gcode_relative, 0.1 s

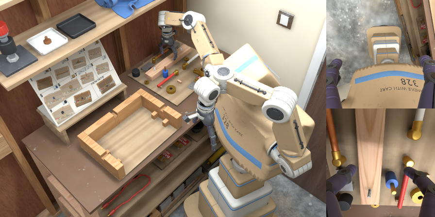R 54 -764 114, -1 1 -100, -40 92 1, 79, tips 0 -48 146, 0 47 147. L 280 44 395, 0 0 -100, 0 -100 0, 126, tips 0 75 146, 0 -74 147. Base. Camera 731 747 1446, -26 -63 -74, -91 42 -4

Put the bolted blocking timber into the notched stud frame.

T1 G91 G1 X-4.4 Y-6.6 Z-7.3 A0.0 B0.0 C0.0 S79.5
